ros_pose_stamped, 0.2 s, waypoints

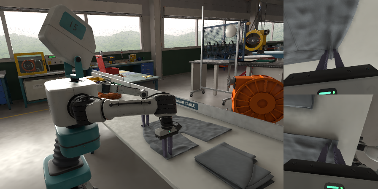R 475 -215 814, 0 0 -100, -100 0 0, 24. L 590 199 815, 0 0 -100, -100 -1 0, 24. Base. Camera -101 -939 1417, 49 83 -25, 85 -52 -5
right_pose: {position: {x: 0.4751, y: -0.2152, z: 0.8145}, orientation: {x: -0.707, y: 0.707, z: -0.001, w: 0.002}}
right_gripper: {position: 0.0238}
left_pose: {position: {x: 0.5904, y: 0.1992, z: 0.8153}, orientation: {x: -0.710, y: 0.704, z: -0.001, w: 0.001}}
left_gripper: {position: 0.0237}
base: {forward: 0.0000, left: 0.0000, turn_left: 0.000}

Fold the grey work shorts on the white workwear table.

right_pose: {position: {x: 0.4784, y: -0.2151, z: 0.8105}, orientation: {x: -0.707, y: 0.707, z: 0.001, w: -0.004}}
right_gripper: {position: 0.0178}
left_pose: {position: {x: 0.5938, y: 0.2003, z: 0.8093}, orientation: {x: -0.710, y: 0.704, z: -0.001, w: 0.001}}
left_gripper: {position: 0.0177}
